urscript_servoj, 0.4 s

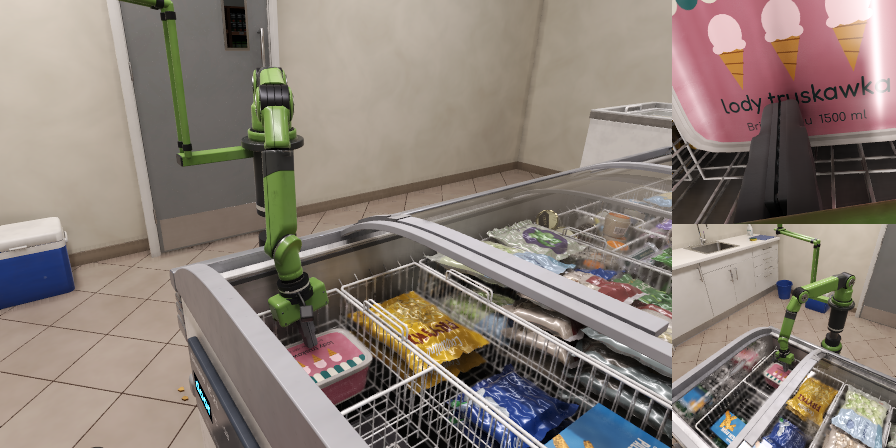R joints 24 87 76 39 21 109, 429 -133 324, 14 17 -98, 1 -99 -17, 0. Camera 1080 -498 906, -78 51 -38, 55 84 0
servoj([0.4111, 1.5233, 1.3338, 0.6781, 0.3583, 1.9023])
rq_move(255)

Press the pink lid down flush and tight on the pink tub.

servoj([0.3937, 1.5130, 1.2819, 0.5520, 0.4088, 2.0260])
rq_move(254)
